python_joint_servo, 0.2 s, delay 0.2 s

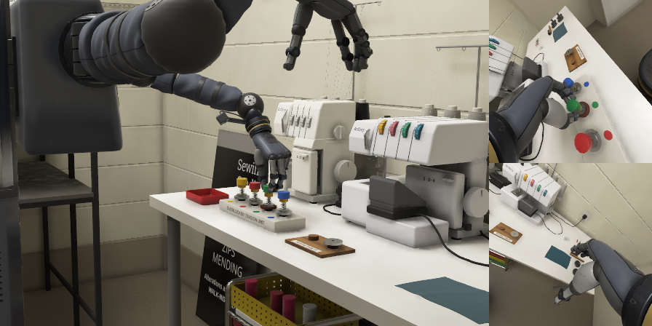R joints 91 91 -51 129 92 -92 39, 380 -362 1139, 0 0 -100, 100 0 0, 96, tips 15 -12 123, 21 106 124, 4 106 125, -13 107 122, -28 104 102. L joints 83 45 -102 81 120 -49 -59, 565 181 833, 0 1 -100, -18 98 1, 21, tips 15 -30 124, 24 -66 125, 6 -66 125, -10 -41 57, -22 -41 51. Torso joints 659. Base. Camera -169 -1252 1134, 42 90 -15, 91 -42 1
right.servo_j([1.583, 1.589, -0.885, 2.259, 1.612, -1.605, 0.675])
right.gripper.move(0.096)
right.move_thumb(0.015, -0.012, 0.123)
right.move_index(0.021, 0.106, 0.124)
right.move_middle(0.004, 0.106, 0.125)
right.move_ring(-0.013, 0.107, 0.122)
right.move_little(-0.028, 0.104, 0.102)
left.servo_j([1.443, 0.791, -1.778, 1.416, 2.094, -0.851, -1.038])
left.gripper.move(0.021)
left.move_thumb(0.015, -0.030, 0.124)
left.move_index(0.024, -0.066, 0.125)
left.move_middle(0.006, -0.066, 0.125)
left.move_ring(-0.010, -0.041, 0.057)
left.move_little(-0.022, -0.041, 0.051)
torso.move(0.659)
base.move(0.000, 0.000, 0.000)

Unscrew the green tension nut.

right.servo_j([1.579, 1.592, -0.888, 2.262, 1.610, -1.599, 0.675])
left.servo_j([1.649, 0.828, -2.093, 1.651, 1.707, -0.462, -0.179])
left.gripper.move(0.006)
left.move_thumb(0.017, -0.046, 0.119)
left.move_index(0.023, -0.058, 0.123)
left.move_middle(0.006, -0.059, 0.122)
left.move_ring(-0.010, -0.043, 0.056)
left.move_little(-0.021, -0.041, 0.051)
torso.move(0.660)
base.move(0.000, 0.000, -0.001)
